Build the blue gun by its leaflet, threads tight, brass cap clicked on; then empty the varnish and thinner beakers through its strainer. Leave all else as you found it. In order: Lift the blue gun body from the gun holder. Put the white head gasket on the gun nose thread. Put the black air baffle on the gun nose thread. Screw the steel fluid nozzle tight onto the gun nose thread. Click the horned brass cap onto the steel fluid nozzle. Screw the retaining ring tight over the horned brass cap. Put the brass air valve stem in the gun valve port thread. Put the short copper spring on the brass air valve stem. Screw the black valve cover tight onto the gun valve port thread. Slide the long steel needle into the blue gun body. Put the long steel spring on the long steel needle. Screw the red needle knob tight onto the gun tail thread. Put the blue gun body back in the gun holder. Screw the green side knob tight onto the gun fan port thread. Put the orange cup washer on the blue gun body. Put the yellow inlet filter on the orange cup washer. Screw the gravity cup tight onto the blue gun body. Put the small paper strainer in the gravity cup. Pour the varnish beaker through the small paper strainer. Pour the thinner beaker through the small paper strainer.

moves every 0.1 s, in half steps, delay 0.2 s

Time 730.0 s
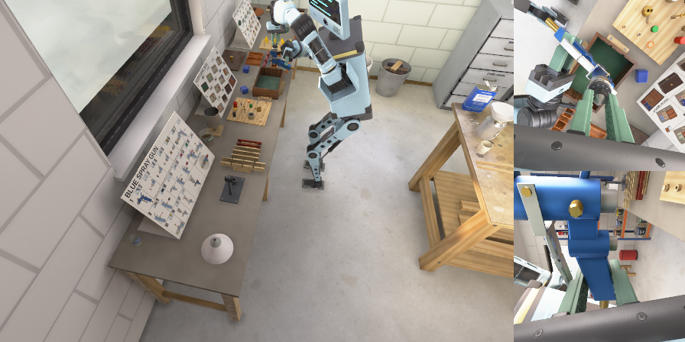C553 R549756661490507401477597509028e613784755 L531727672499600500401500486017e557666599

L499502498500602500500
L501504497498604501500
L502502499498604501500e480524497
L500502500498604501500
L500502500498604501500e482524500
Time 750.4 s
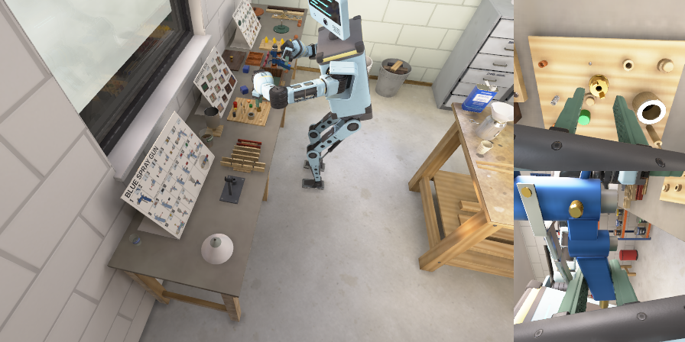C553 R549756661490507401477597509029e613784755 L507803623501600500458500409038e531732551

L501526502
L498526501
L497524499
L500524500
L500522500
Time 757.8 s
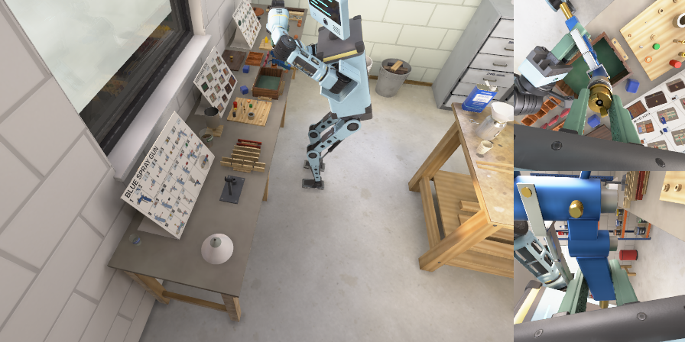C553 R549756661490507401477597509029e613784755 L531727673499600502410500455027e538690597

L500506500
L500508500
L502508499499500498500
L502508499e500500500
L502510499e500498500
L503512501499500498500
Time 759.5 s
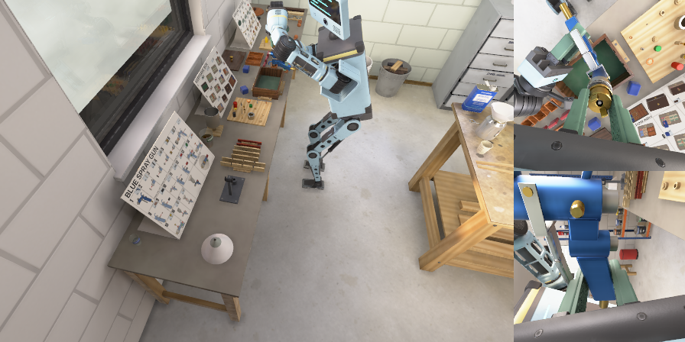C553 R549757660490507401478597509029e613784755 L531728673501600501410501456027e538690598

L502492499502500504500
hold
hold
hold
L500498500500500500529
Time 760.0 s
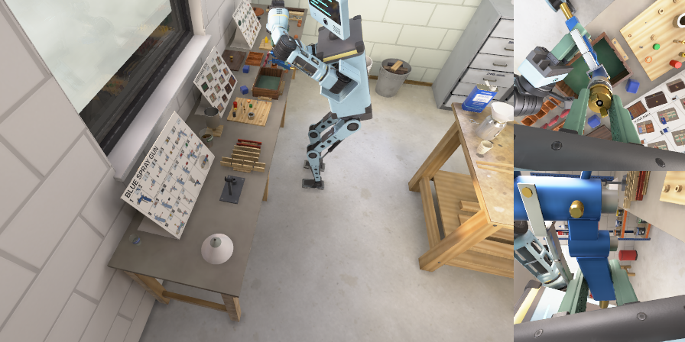C553 R549756661490507401476597509029e613784755 L531727673499600501410500456027e538689597

hold
hold
hold
hold
hold
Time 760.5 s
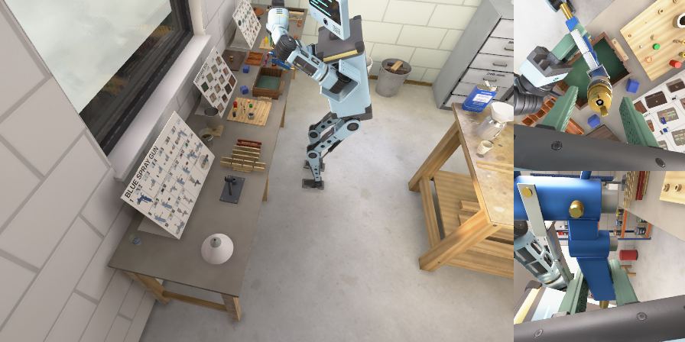C553 R549756661490507401477597509029e613784755 L531726673499600501410500456056e538689597

L502488499
L502466499
L499448494500496500500
L495440487500488500500e517468498
L484448465500478500500e511468478
L469466440500472500500e497482452
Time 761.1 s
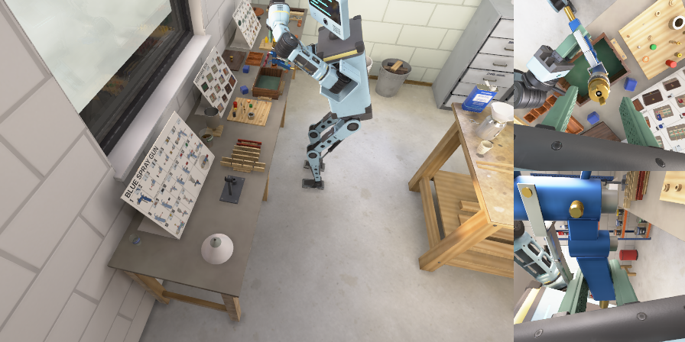C553 R549756661490506401477597509029e613784755 L530717671499600501412500452056e541684598

L458494423501468497500e485500431
L457524421501466497500
L459550426500464500500
L462566432498462501500
L467574436499462498500e484532430
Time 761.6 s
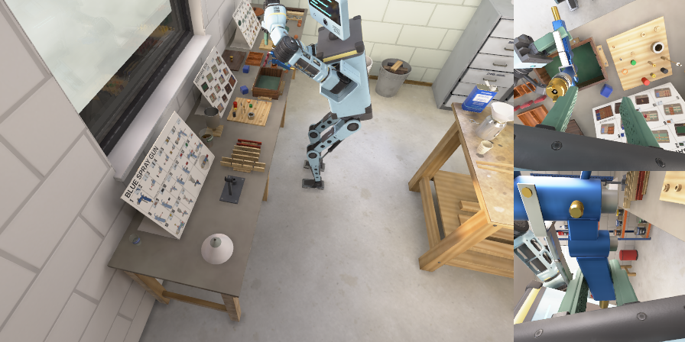C553 R549756661490507401477597509029e613784755 L520718653499600501431501428056e537685580

L469578440499464498500
L468580442500464500500
L469582444500464500500
L470584446499464498500e494538449
L471586448499464498500e497536452
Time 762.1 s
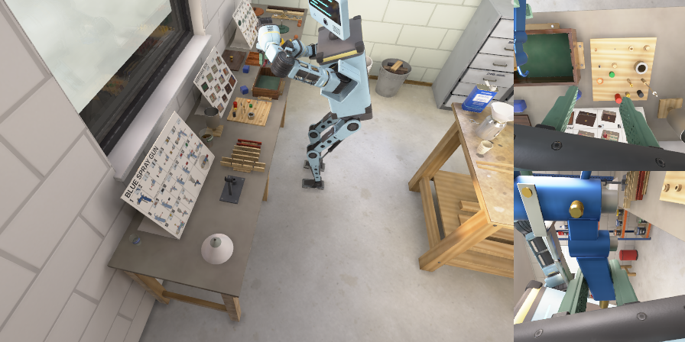C553 R549756661490507401477597509029e613784755 L511742635500600501463501407056e533696562

L471586448500464500500e500538453
L471588448500464500500e501540454
L471584449500462500500
L474586450500462500500
L474590450500464500500
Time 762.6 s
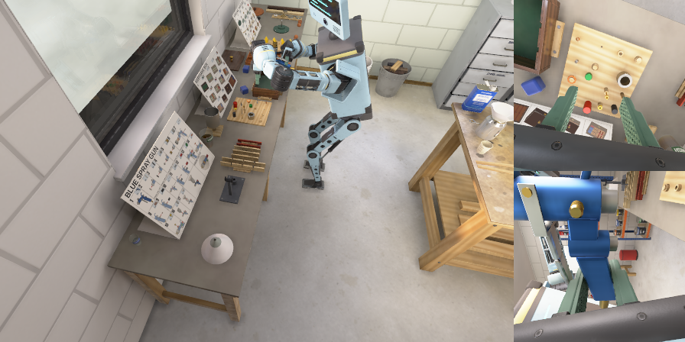C553 R549756661490507401477597509029e613784755 L504763622500600501494501400056e533706550

L472588451500464500500
L473588453500464500500e505534475
L476590454498464501500
L480584461498466501500
L485576472500470500500
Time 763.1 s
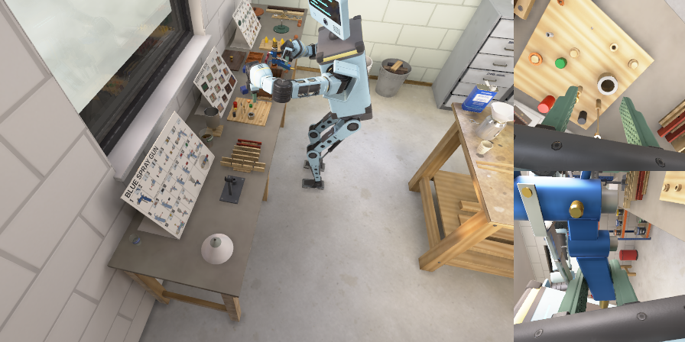C553 R549756661490507401477597509029e613784755 L497788609500600500528500404056e534718543

L489560483500480500500
L495542491
L500524500501498502500
L500508500
hold
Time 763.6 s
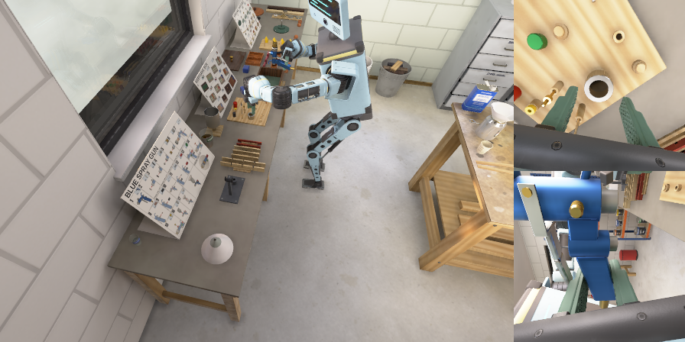C553 R549756661490507401477597509029e613784755 L494803605500600501543500410056e534725542

hold
hold
L500514500
L500528500
L500534500
L497532499e495508512
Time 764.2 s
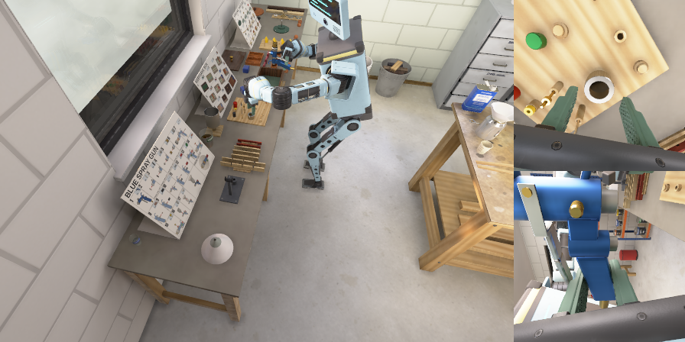C553 R549756661490507401477597509029e613784755 L495804605500600501543501410056e534727542

L500530500e495508512
L500524500
L500516500
hold
hold
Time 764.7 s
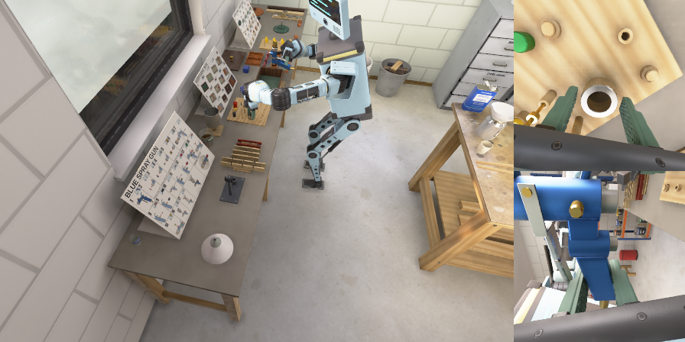C553 R549756661490507401477597509029e613784755 L494813605500600501543501410056e534730544

hold
L500500500500500500493
hold
L502500499500500500493
hold
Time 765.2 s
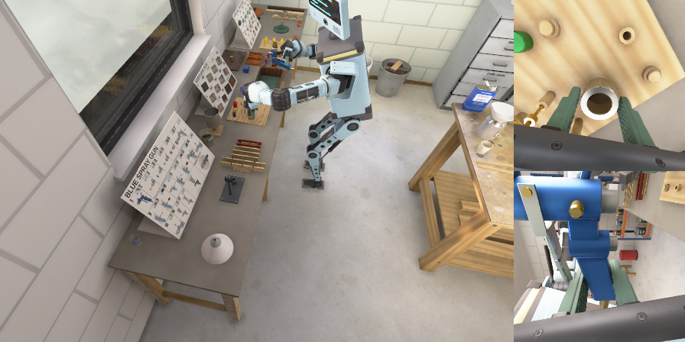C553 R549756661490507401477597509029e613784755 L494813605500600501543501410049e534730544

L500498500500500500493
hold
L500488500
L501472502500498500500
L505448509500490500500
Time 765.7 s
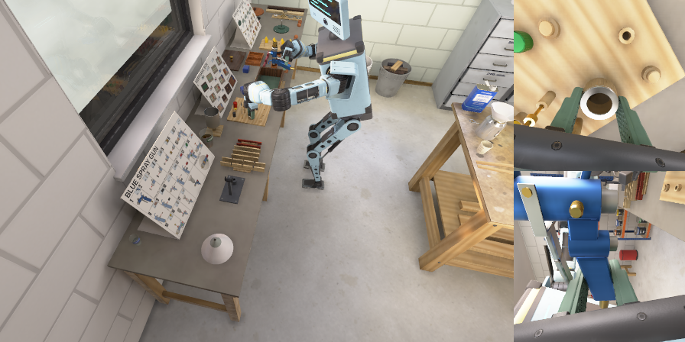C553 R549756661490507401477597509029e613784755 L494811605500600501543501410044e534729543

L510428520500480500500
L516412530500472500500
L520404539499468498500e495450516
L521402545499466498500e494446523
L525402548500466500500e497446524
